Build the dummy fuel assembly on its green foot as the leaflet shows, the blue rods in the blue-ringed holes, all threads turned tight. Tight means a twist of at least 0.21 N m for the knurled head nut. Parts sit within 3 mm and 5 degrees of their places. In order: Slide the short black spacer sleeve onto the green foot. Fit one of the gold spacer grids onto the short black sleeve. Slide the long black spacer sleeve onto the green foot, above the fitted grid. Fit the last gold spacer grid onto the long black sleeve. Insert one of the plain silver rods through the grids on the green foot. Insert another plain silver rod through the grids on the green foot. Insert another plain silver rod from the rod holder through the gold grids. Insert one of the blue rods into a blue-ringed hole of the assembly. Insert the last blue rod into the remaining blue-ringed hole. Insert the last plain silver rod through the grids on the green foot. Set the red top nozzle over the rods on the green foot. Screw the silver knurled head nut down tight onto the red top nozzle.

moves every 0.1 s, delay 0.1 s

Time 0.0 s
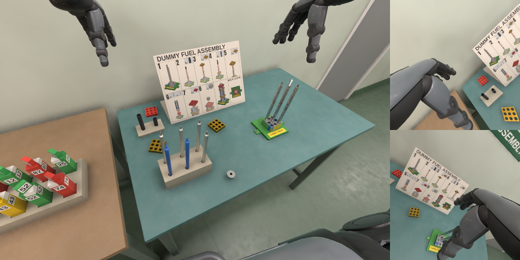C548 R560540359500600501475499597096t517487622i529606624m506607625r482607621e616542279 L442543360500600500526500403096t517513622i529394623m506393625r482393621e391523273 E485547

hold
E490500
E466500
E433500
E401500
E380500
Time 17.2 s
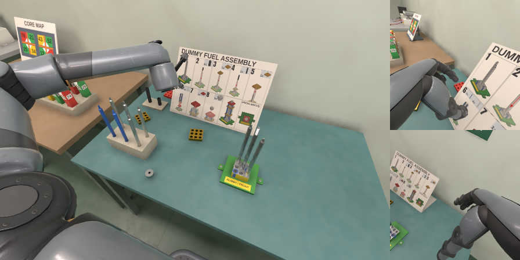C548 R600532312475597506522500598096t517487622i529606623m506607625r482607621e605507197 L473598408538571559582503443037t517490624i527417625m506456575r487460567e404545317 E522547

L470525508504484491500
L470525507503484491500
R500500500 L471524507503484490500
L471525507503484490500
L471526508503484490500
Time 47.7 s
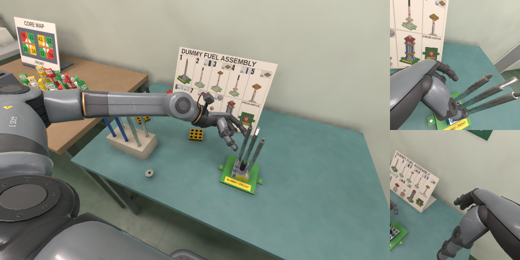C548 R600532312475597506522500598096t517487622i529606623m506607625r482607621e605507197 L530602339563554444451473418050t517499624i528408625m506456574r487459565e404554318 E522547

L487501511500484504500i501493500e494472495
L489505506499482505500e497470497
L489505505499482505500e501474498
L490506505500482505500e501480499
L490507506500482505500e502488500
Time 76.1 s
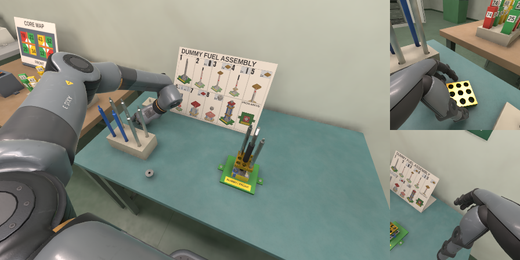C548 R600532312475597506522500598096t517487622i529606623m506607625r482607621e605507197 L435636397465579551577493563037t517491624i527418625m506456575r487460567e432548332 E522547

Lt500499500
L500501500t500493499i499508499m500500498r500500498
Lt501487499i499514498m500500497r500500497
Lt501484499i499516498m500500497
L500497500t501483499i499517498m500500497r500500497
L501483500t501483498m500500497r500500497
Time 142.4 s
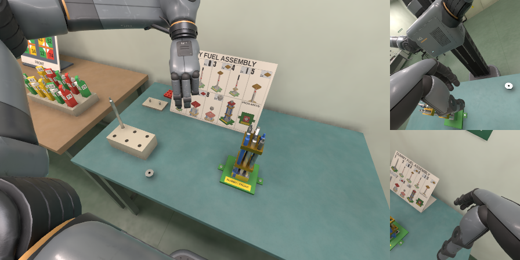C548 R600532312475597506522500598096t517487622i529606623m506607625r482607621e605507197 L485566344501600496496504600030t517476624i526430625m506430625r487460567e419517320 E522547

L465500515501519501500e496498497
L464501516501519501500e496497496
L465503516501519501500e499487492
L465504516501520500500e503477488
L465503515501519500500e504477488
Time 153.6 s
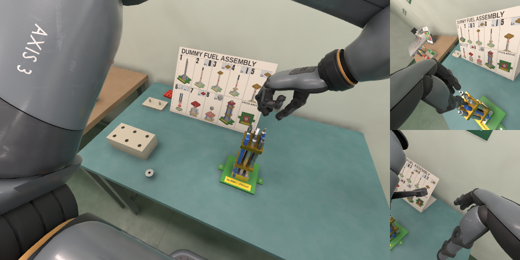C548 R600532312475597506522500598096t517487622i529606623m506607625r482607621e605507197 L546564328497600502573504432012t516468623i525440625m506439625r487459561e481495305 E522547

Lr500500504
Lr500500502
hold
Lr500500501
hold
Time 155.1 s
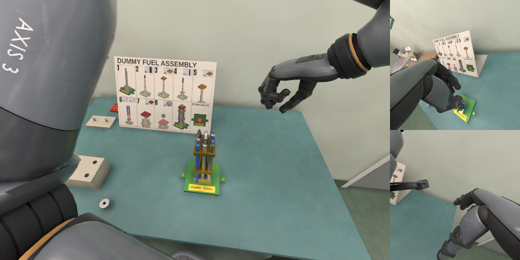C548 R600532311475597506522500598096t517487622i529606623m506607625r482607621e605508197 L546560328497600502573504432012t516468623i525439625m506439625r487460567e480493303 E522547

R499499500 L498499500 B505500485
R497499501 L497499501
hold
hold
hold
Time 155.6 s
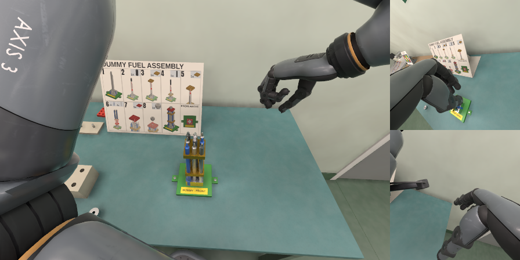C548 R600532312475597506522500598096t517487622i529606623m506607625r482607621e605507198 L546560329497600502573504432012t516468623i525439625m506439625r487460567e481493304 E522547

hold
hold
hold
hold
hold
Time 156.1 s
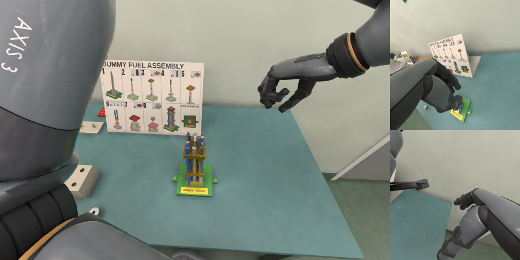C548 R600532312475597506522500598096t517487622i529606623m506607625r482607621e605507197 L546560329497600502573504432012t516468623i525439625m506439625r487460567e480493303 E522547

L492498511499491494500t500502500i500498500m500498500
L483496523498481489500t500507500i501493500m500493500
L477495528497477486500t500513500i501487500m500488500
L476496528497477486500t501516500i502484500m500484500
L476496527498477487500t500518500i502483500m500482500
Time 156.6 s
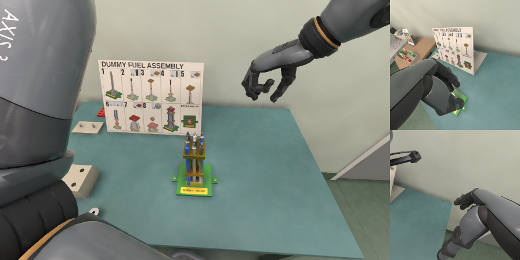C548 R600532312475597506522500598096t517487622i529606623m506607625r482607621e605507197 L538558339515599500589486457035t517479624i526427625m506427625r487460567e469494310 E522547

L477497526498477489500t500518500i502483500m500482500
L476498526497476489500t500519500i502482500m500482500
L474498527497476489500t500518500i502482500m500483500e473504507
L471499526497476490500t500514499i501487499m500487499
L470499525497475491500
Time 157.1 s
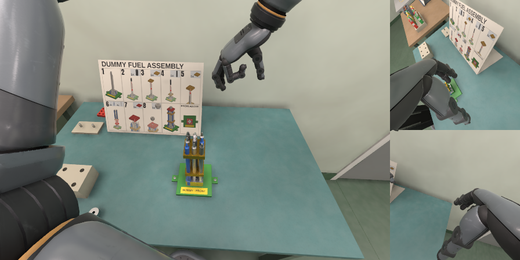C548 R600532312475597506522500598096t517487622i529606623m506607625r482607621e605507197 L525557354534594507594466501091t516507624i529399625m506400625r487460567e453496315 E522547

L470501525497475492500
L469502525497475492500i500499500m500499500
L467502524497475492500
L466502523497476493500
L464503522496475494500e476506499
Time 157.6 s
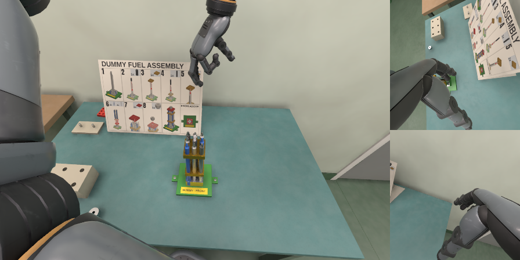C548 R600532312475597506522500598096t517487622i529606623m506607625r482607621e605507197 L508558367542589520577454544096t516510623i529397624m506397624r487460567e438501318 E522547

L463503521496475494500
L463503521496475494500
L461504520496475494500
L459504520496474494500
L458504518496474495500
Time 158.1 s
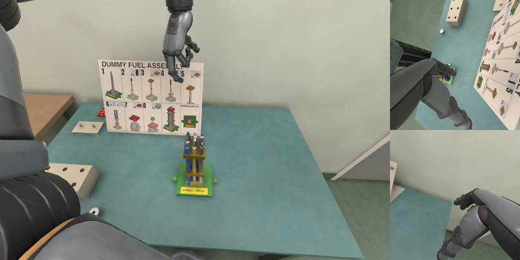C548 R600532312475597506522500598096t517487622i529606623m506607625r482607621e605507197 L487560379539586532542452577096t516510623i529397624m506397624r487460567e425507317 E522547

L457503517496475495500
L456503516496475495500
L455503516496474495500
L454503515496474495500
L453503514496475495500
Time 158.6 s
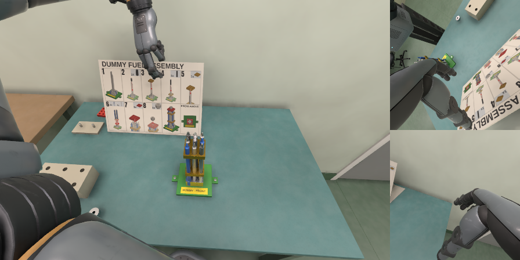C548 R600532312475597506522500598096t517487622i529606623m506607625r482607621e605507197 L462562388529586542496457590096t516510623i529397624m506397624r487460567e413513314 E522547

L452502512496475496500e481515494
L451502511496474496500
L450501510497474496500
L450500509498474496500
L449500507498475496500
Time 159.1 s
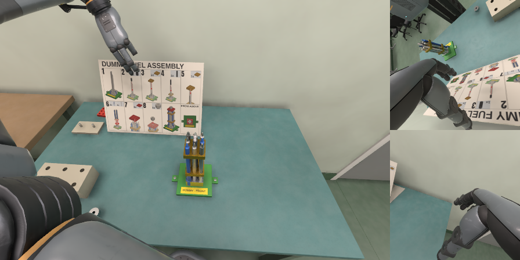C548 R600532312475597506522500598096t517487622i529606623m506607625r482607621e605507197 L435563394514587547450465579096t516510623i529397624m506397624r487460567e404519309 E522547

L449500506498475496500
L449500506498474496500
L450500505498474496500
L451500503498474496500
L452499502499474496500
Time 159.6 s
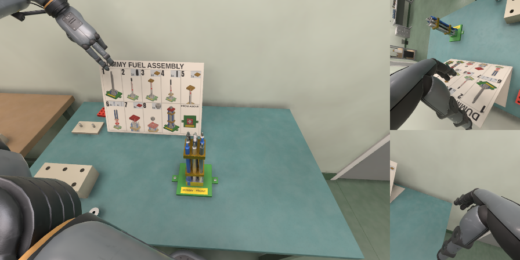C548 R600532312475597506522500598096t517487622i529606623m506607625r482607621e605507197 L407563397498588547416473548096t516510623i529397624m506397624r487460567e398523305 E522547

L454500501499474496500
L456501501499474497500
L458502501499474497500
L461504502499473496500
L465506503499474496500
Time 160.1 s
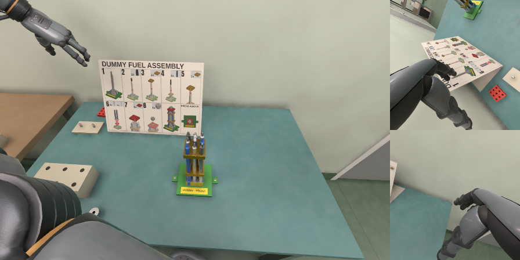C548 R600532312475597506522500598096t517487622i529606623m506607625r482607621e605507197 L383564398483590540402481502096t516510623i529397624m506397624r487460567e395526303 E522547

L470508503499474497500
L474511504498474497500
L479515506498474496500
L484518508498475495500
L489521508498474494500
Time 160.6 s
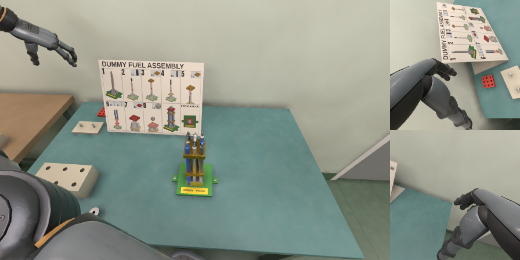C548 R600532312475597506522500598096t517487622i529606623m506607625r482607621e605507197 L369571400474593525411487456096t516510623i529397624m506397624r487460567e393529302 E522547

L494524509498474494500
L499528509497475493500
L504532509497476492500
L508536509498476492500
L512538508498476491500
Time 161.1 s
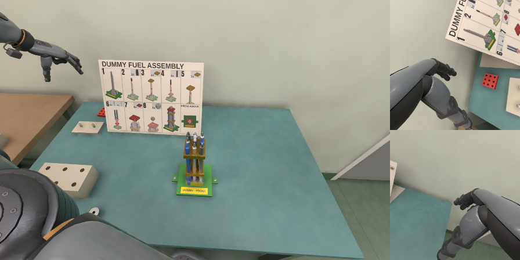C548 R600532312475597506522500598096t517487622i529606623m506607625r482607621e605507197 L369585404478597510436493423096t516510623i529397624m506397624r487460567e393531302 E522547

L516539506498476490500
L519541504498476489500
L520543502499478488500
L519544502499480489500
L516542504499486493500
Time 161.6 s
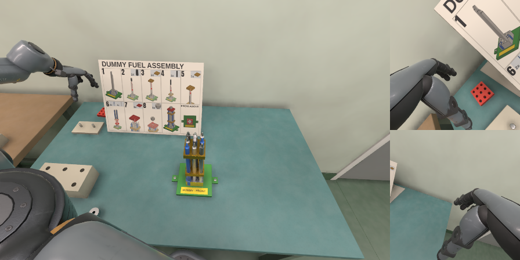C548 R600532312475597506522500598096t517487622i529606623m506607625r482607621e605507197 L380609406498600500477499403096t516510623i529397624m506397624r487460567e392534302 E522547

L513540506500493496500
L511538508
L508535509
L505521506
hold
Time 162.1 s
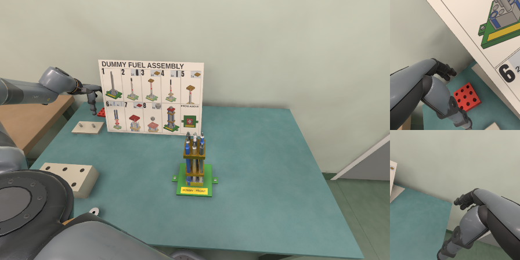C548 R600532312475597506522500598096t517487622i529606623m506607625r482607621e605507197 L385628410502600499483500401096t516510623i529397624m506397624r487460567e396542309 E522547

L500499499
L500499499500500500500
hold
hold
L500507500t500495500i500504500m500503500
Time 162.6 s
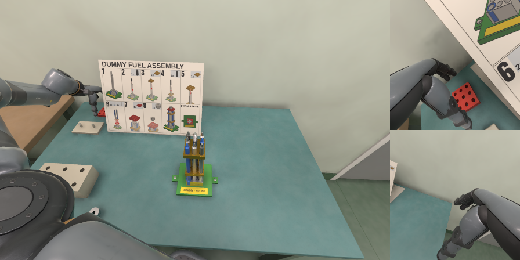C548 R600532312475597506522500598096t517487622i529606623m506607625r482607621e605507197 L385628410501600500484500401096t516510623i529397624m506397624r487460567e396542309 E522547

L500514500t500489500i499510500m500509500
L501517500t500486500i499513500m500513500
L501515500t500487500i499512500m500513500
L500511500t500486500i499512500m500512500
L500506499t500487500i499512500m500512500
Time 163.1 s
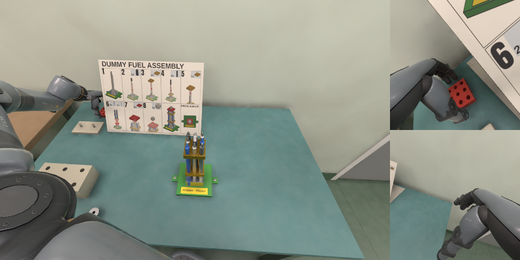C548 R600532312475597506522500598096t517487622i529606623m506607625r482607621e605507197 L385635410501600499484500401062t517492623i527414625m506413624r487460567e397546310 E522547

Lt500495500i500505500m500511500
L500501500t500501500i500501500m500500501
L500501500t501494500i500502500m500501500r500500499
Lt501486499i500505500m500502499r500500497
Lt501482498i499507499m500506498
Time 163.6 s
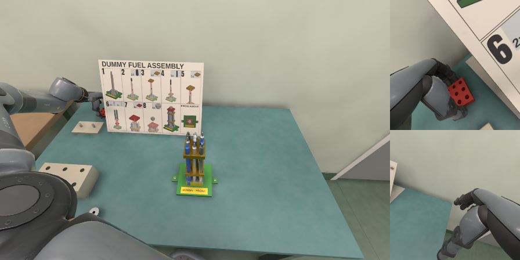C548 R600532312475597506522500598096t517487622i529606623m506607625r482607621e605507197 L385636410501600500484500401054t517488623i527418625m506417625r487459566e396547311 E522547

L500497500r500500497
L500482500t501484498i499510499m500508498r500500497
L500464497r500500497
L497455485500504500500m500508499r500500497
L494455473500509500500r500500497
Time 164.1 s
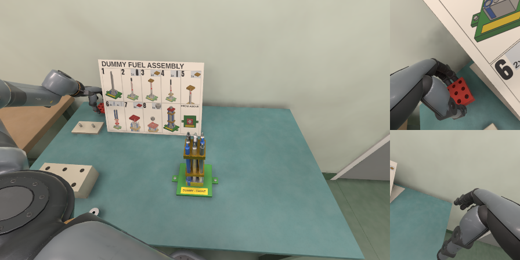C548 R600532312475597506522500598096t517487622i529606623m506607625r482607621e605507197 L385624407501600500481500402053t516487623i527418624m506418624r487459561e394539306 E522547

L490455466500511500500
R499499500 L490457464500511500500r500499497
L491457464500512500500
L492457464499512500500
L492456464499512499500r500499499
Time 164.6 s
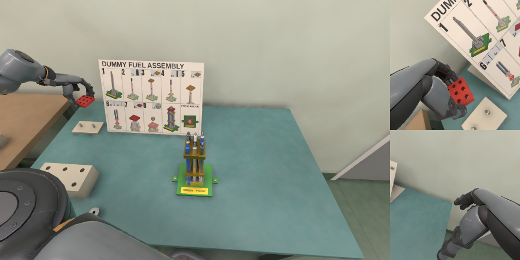C548 R600532312475597506522500598096t517487622i529606623m506607625r482607621e605507197 L381603390500600500464500407053t516487623i527418624m506418624r487459557e386530289 E522547

R501500499 L493456465499512499500
L493457464499512500500
L494457464499513500500
L502459463499514499500
L511462462499514499500
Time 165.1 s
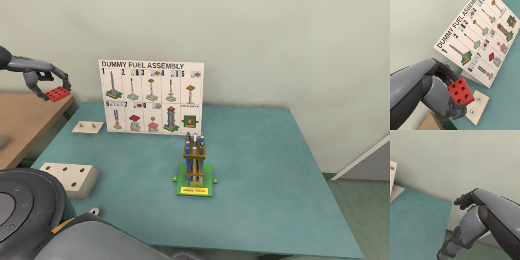C548 R600532312475597506522500598096t517487622i529606623m506607625r482607621e605507197 L378579369501600499442500419053t516487623i527418624m506418624r486458557e382526268 E522547

L525469464499515500500
L537477468500515500500
L546486474500514500500
L551493478499513499500e501501485
L553498481499513499500t503484499r500499500e500503489
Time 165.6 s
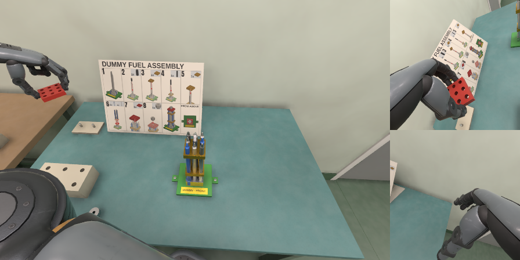C548 R600532312475597506522500598096t517487622i529606623m506607625r482607621e605507198 L394568355500600499425500434053t516487623i527418624m506418624r486458556e382525257 E522547

L554499482499512499500e500502492
L554499482499512500500
L554499482500512500500
L553500482500512499500t501483498
L553500482500511499500e499503505
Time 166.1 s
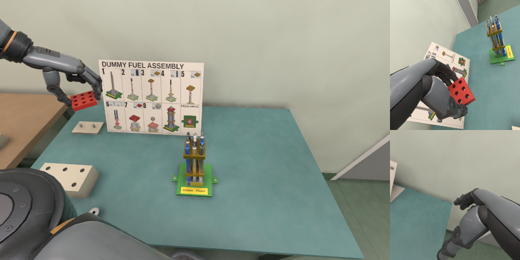C548 R600532312475597506522500598096t517487622i529606623m506607625r482607621e605507197 L426568344500600499411499454053t517488624i527418624m506418624r486457556e383525252 E522547

L553500483500511499500
L552500483500512499500
L553499482499512500500
L553499482499511500500e498500522
L552500482500511499500e499502526
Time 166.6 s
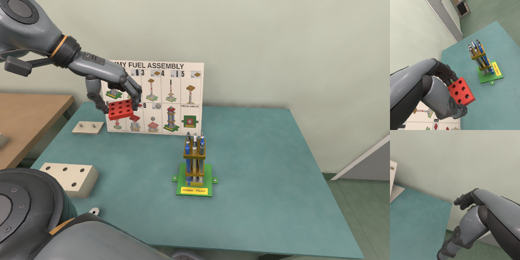C548 R600532312475597506522500598096t517487622i529606623m506607625r482607621e605507197 L454568334499600498403499474053t517488624i527418624m506418624r486457556e382525260 E522547

L553500483500511499500
L553500482500511499500
L553500482500511499500
L552499482500511499500
L550501483500511500500
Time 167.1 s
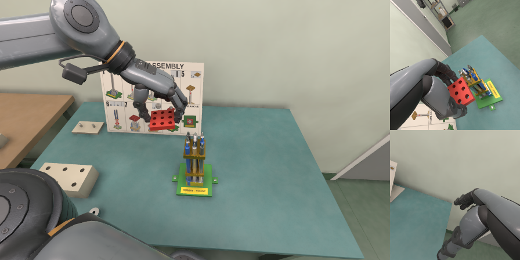C548 R600532312475597506522500598096t517487622i529606623m506607625r482607621e605507197 L483568324500600498400500495053t517488624i527418624m506418624r486457556e385524281 E522547

L542506486500510500500
L532510490500507499500
L517507494
R499500500 L505502497500501499500
L499499499
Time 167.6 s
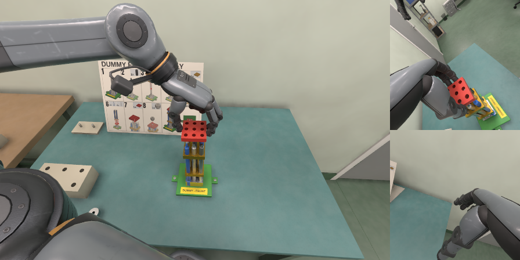C548 R600532312475597506522500598096t517487622i529606623m506607625r482607621e605507197 L497571320500600498400500505053t517488624i527418624m506418624r486457556e391525297 E522547

R499499500 Lt500483498
L500500501
R501500499 L501502502499501501500
L501503502498501502500
R500500500 L501503502
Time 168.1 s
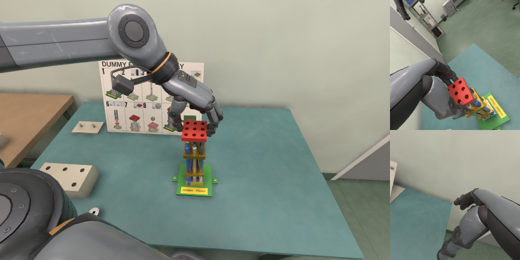C548 R600532312475597506522500598096t517487622i529606623m506607625r482607621e605507197 L497572320499600497400499506053t516487624i527418624m506418625r486457556e392526298 E522547

L500503501
L499504500
L499506499
hold
hold
